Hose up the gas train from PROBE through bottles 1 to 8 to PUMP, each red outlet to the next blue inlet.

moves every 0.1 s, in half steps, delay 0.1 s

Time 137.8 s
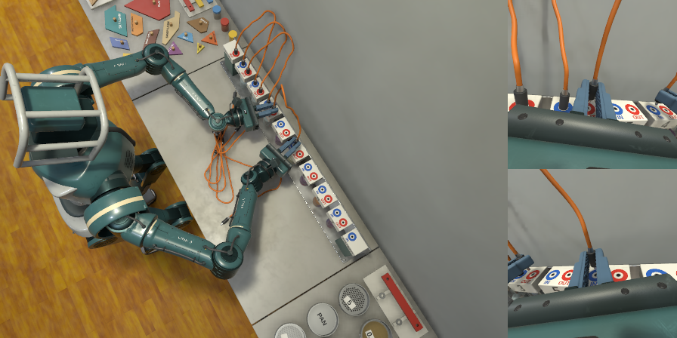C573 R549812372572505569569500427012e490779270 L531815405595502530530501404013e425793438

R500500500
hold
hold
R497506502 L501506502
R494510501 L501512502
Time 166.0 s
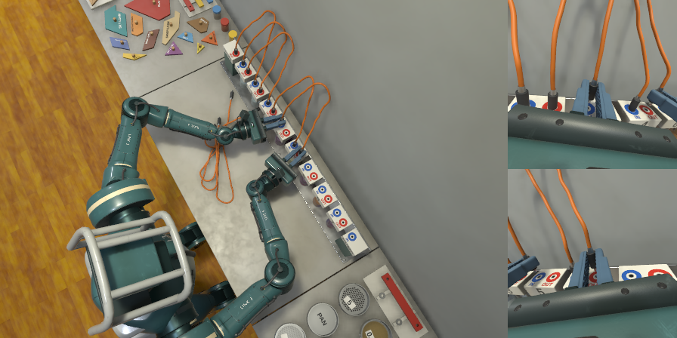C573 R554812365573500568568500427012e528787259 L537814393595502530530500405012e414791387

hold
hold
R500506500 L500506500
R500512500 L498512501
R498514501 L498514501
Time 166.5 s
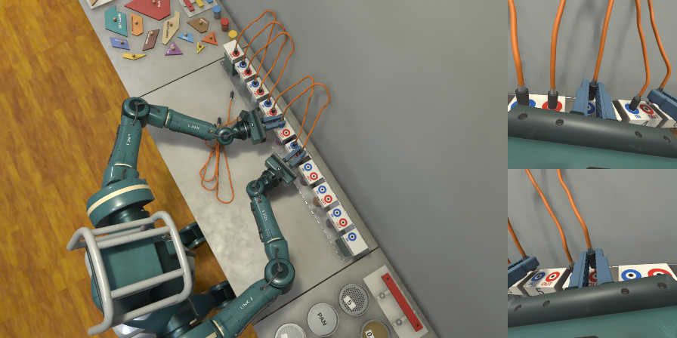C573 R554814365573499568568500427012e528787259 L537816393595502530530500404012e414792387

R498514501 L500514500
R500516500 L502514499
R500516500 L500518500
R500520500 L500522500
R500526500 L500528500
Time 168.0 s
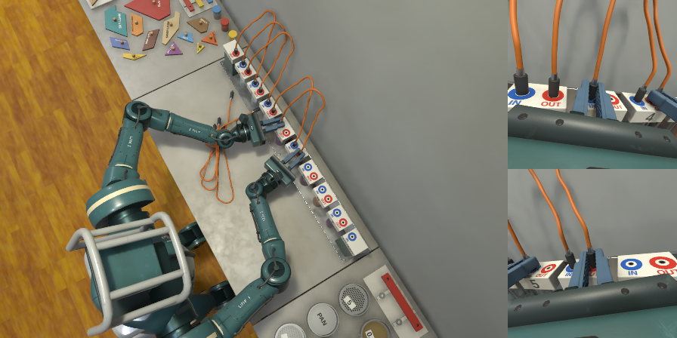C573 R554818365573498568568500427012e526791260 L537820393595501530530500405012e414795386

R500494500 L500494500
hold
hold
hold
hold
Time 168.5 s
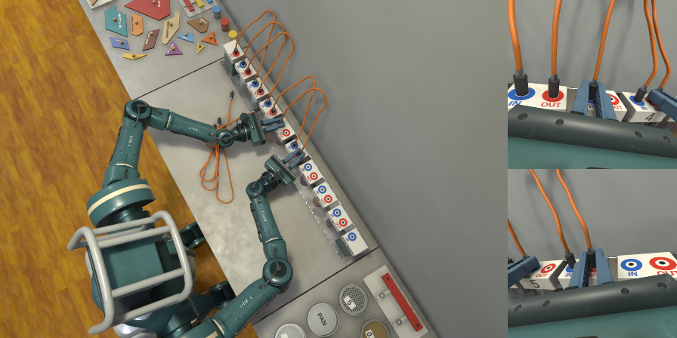C573 R554818365573500568568500427012e526790260 L537820393595503530530499405012e414794386

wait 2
R499496498 L500496500
R499508498 L500508500
R499518498 L500518500
R499512498 L500512500
R500502500497500502511 L500502500499500503511
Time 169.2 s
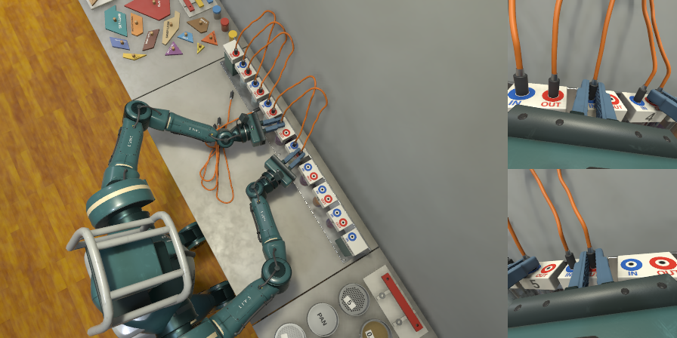C573 R554818365573498568568500427012e526791260 L537820393595500530530500405012e414795386

R500500500 L500500500
hold
hold
R499502498 L496502498
R492500491 L482502494499502503500
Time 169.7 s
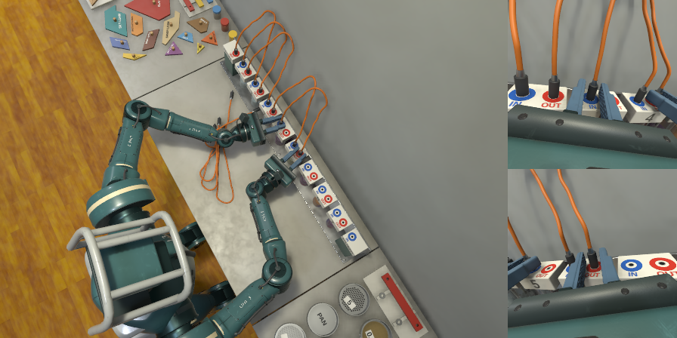C573 R554818365573499568568499427023e526791260 L537820393595501530530500405023e414795386

R485500483 L469502491499504505500
R475500473499498503500e518486480 L451502485498510513500
R469500465496494505500e526484470 L439504483498520520500
R470496462496490505500e529484464 L442504486498532527500
R478496464496488505507 L453508488499538529505
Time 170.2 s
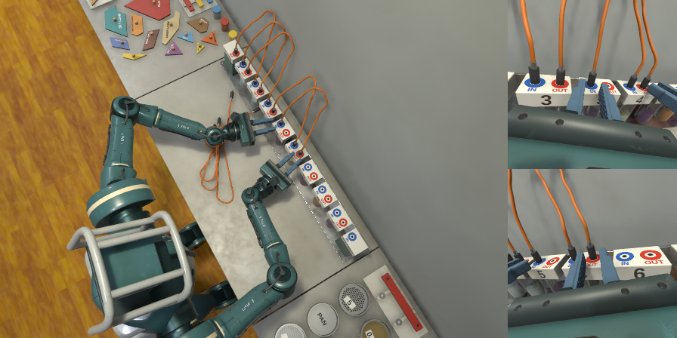C573 R548818358571502570570500429023e532788253 L525821390597514519519501402023e400786387

R484498470494488506500 L463508492500540528500
R486498473494486506500 L467512496502540531500
R487496475496486505500 L473510498506540529500
R492496475495486503500 L476508498508540528500
R492496475493484504500 L478510499509542527500
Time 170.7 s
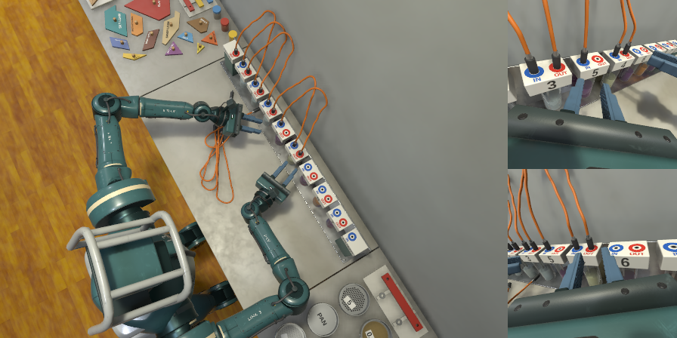C573 R544817349560510579580500440030e539783243 L515823388588543480477503403028e394783386

R493496474493482504500 L479508501512546528500
R495494473491480505500 L479510501517548527500
R496494470492480507500 L479512503521552527500
R496492467492476507500 L477512505526556528500
R496492463490472506500 L478512506530558526500
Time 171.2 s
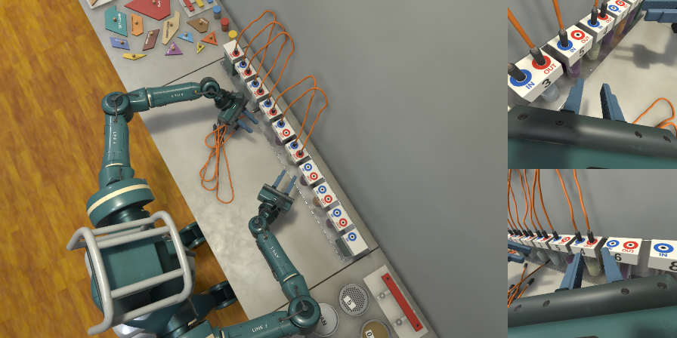C573 R542815341545518587589501454030e544775229 L510825389562565456438507422028e407785388

R499490456489470504500 L476514510534560522500
R500488453487468506500 L472514512538562517500
R501486448487464506500 L472512515541560510500
R501484439488462503500 L471512518541560506500
R500484430489462502500 L470512520539560500500
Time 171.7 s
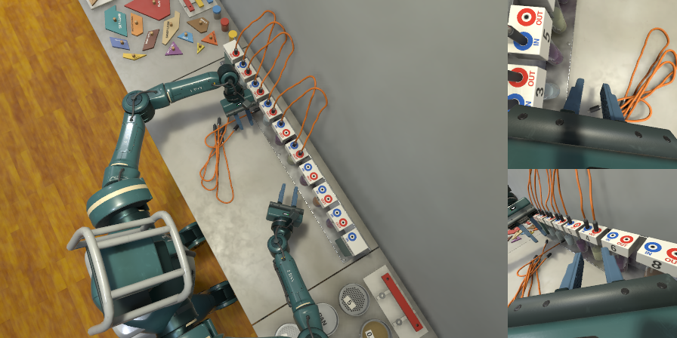C573 R542811326512531594599502487030e546765207 L502829393521590462403514479028e420782388

R501482425494462501500 L474514523536558494500e492486502
R502480410499462503500 L473518525534558494500
R504478397505464501500 L476522526533558496500
R505476387513466502500 L484532524533556501500
R507476384518470503500 L492540519533550508500
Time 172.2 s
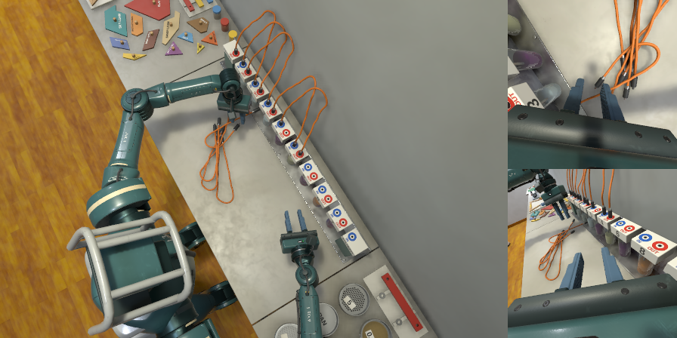C573 R542806304482531594598502518030e539773178 L495834400510598483407515534028e418781389

R509478394521474504500e457532428 L498544513525538511500
R509482410518476503500 L501544509518526510500
R509486438514480503500 L503536505510512505500
R508492460509486504500 L501524502505504501500
R505496481505494501500 L500512500
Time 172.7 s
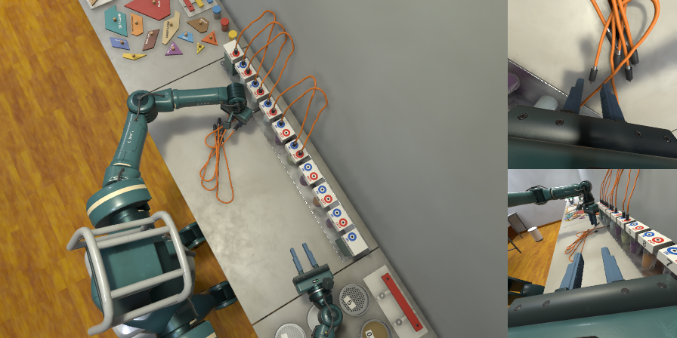C573 R545801279461516591592500539030e531778165 L495844402500600499419500559028e422783388

hold
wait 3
R501500502
hold
R499500503
hold
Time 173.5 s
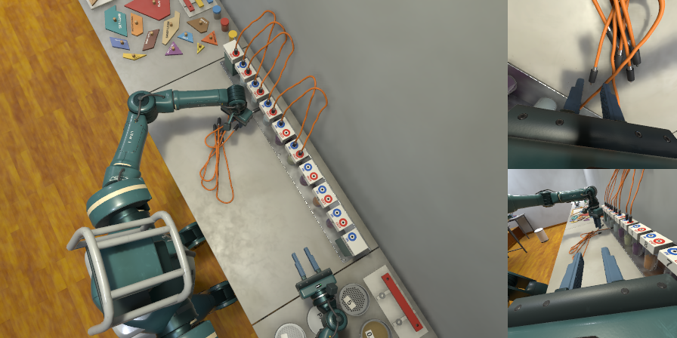C573 R545801278460515590591500540030e531778165 L495845402500600500419500559028e422783388

hold
hold
L499522498495500503500
L496544498491500508500
L496548498492500507500
L496540498495498503500
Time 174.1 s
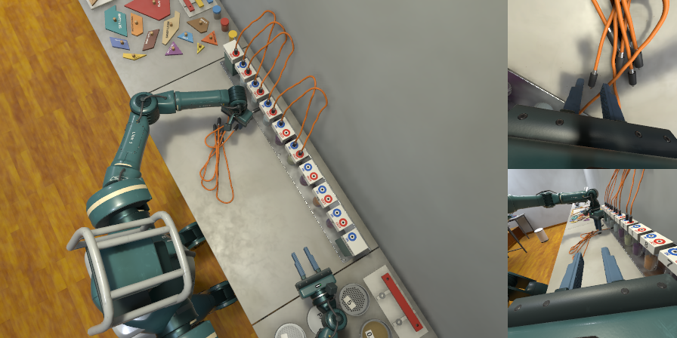C573 R545801278460515590591500540030e531778165 L495853402496600495419500559028e424786387

L499530498
L499524498
L500516500
L499514498500502500471
L499514498
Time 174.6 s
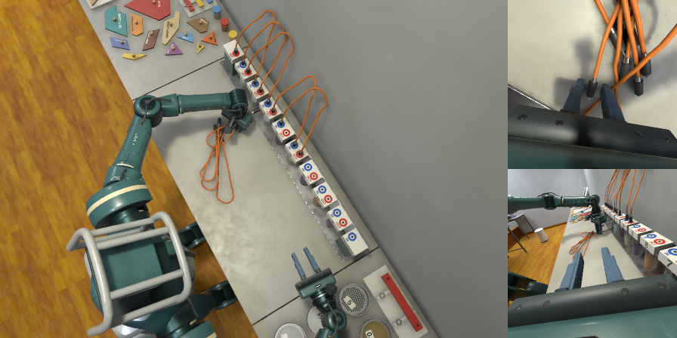C573 R545801278460515590591500540030e531778165 L494856402496600495419499558029e425787387

hold
L504514495
hold
L503510498497500499500
hold
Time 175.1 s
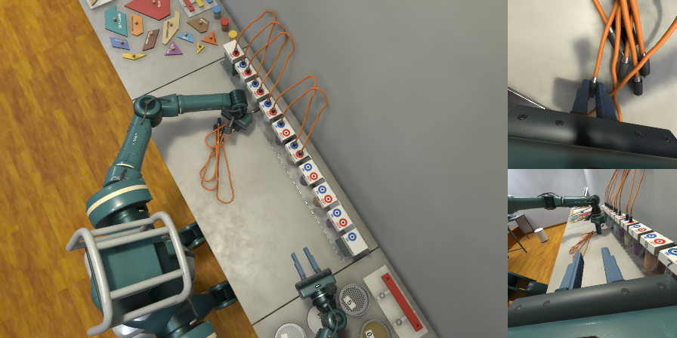C573 R545801278460515590591500540030e531778165 L494857402495600495419499558013e425788387

hold
L506490491497496499500
L511466487497492499500
L511428479496486500500
L509404469493480500500
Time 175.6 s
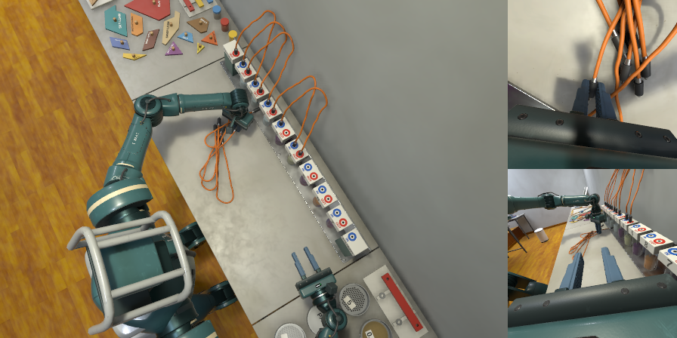C573 R545801278460515590591500540030e531778165 L495852400495600493416500554013e425785387

L510390459487476498500
L510384447481474500500
L509386438476474498500
L507392435474474495500
L505400431471474494500e490474503
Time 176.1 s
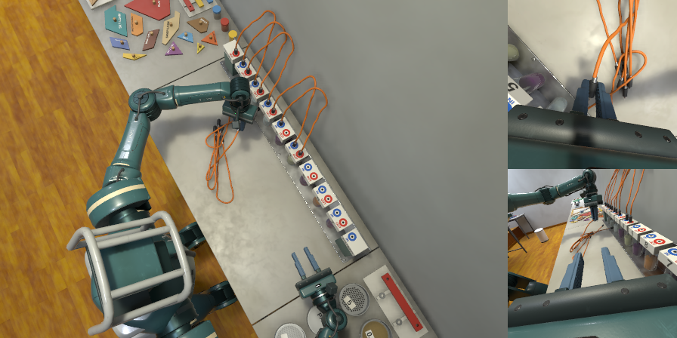C573 R545801278460515590591500540030e531778165 L498821386501597477406509532013e424777389

L504404430467472496500
L507406426465470496500
L508408428462468495500
L509406429457466495500
L512404430451464497500
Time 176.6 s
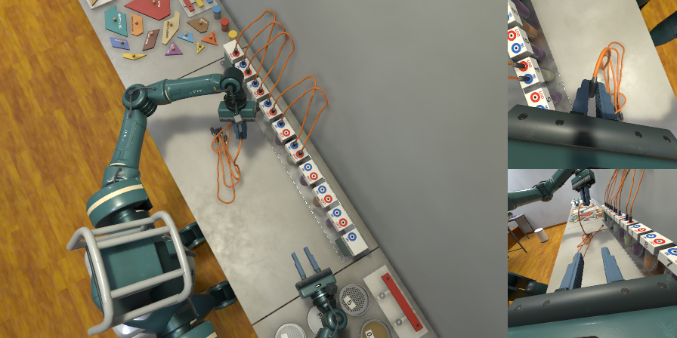C573 R545801278460515590591500540030e531778165 L501792364519583447402519495013e420773389

L519402435445462498500
L523400442441460498500e478498502
L528396450439460495500e473494502
R500500500 L532392460444460492500e477498500
L534392470459458494500e486492499
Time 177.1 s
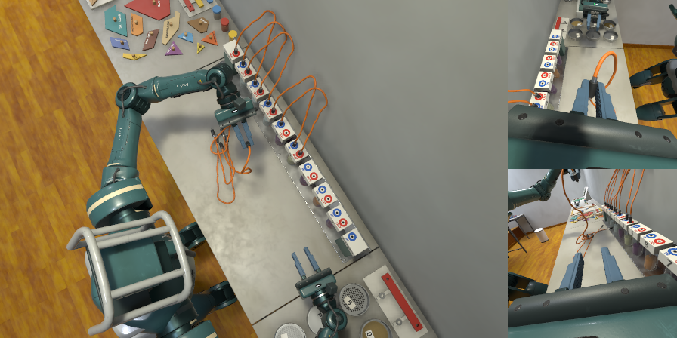C573 R545801278460515590591500540030e531778165 L508763349547545424413508451013e415772389

L532392479477456497500e497472499
L526392485495456503500e508450498
L519394489505460509500
L511400491507468512500
L506410494504476511500
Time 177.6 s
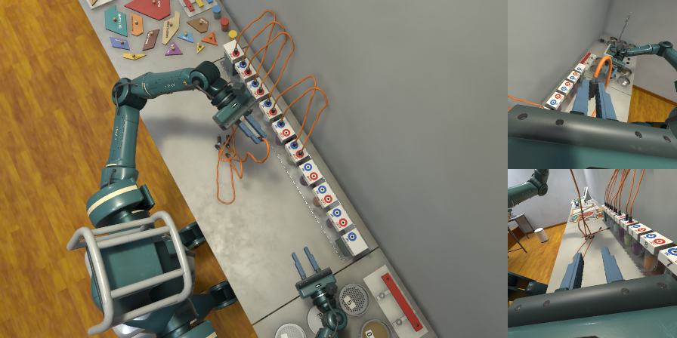C573 R545801278460515590591500540030e531778165 L514736345570543443436503424013e420758388

L503430498502486508500
L500452500500494504500
L500476500
L500494500498498501500
hold
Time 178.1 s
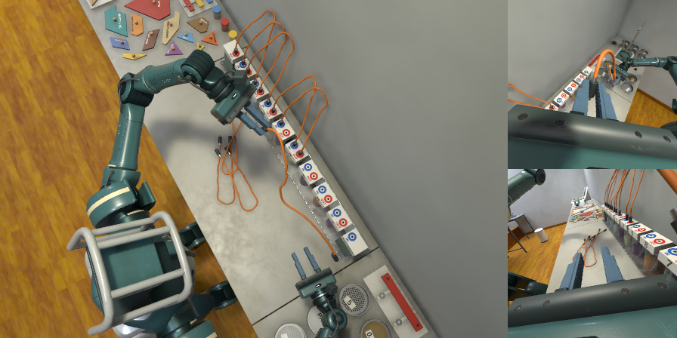C573 R545801278460515590591500540030e531778165 L515722345572548450443500418013e425750386

hold
L500500500
hold
hold
hold
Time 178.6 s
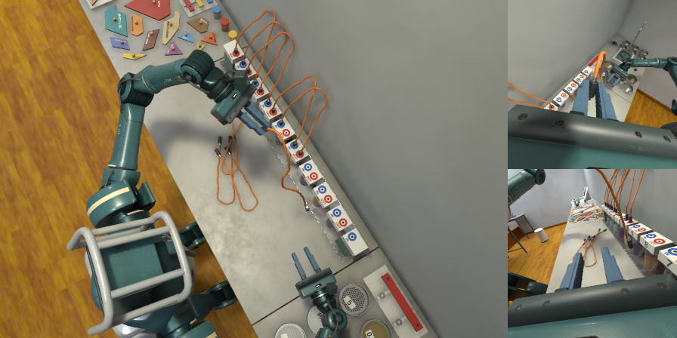C573 R545801278460515590591500540030e531778165 L515722345572548450444500417013e425750386

hold
hold
hold
hold
hold
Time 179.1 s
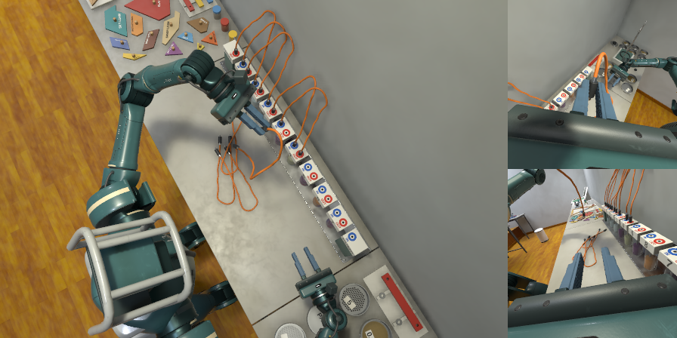C573 R545801278460515590591500540030e531778165 L515722345572548450444500417013e425750386

hold
hold
hold
hold
hold
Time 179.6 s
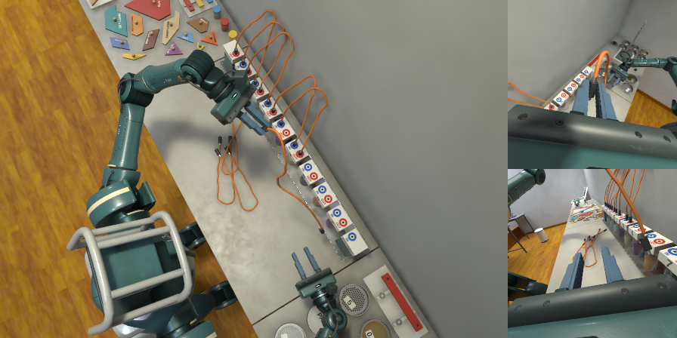C573 R545801278460515590591500540030e531778165 L515722345572548450444500417013e425750386

hold
hold
hold
hold
hold
